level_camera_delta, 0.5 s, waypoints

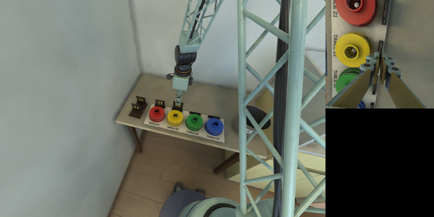R 106 651 570, 0 100 0, 26 0 97, 3. Base. Camera 758, 0 79 62, 100 0 0

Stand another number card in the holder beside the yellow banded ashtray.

R500510499500500500498 B499500500
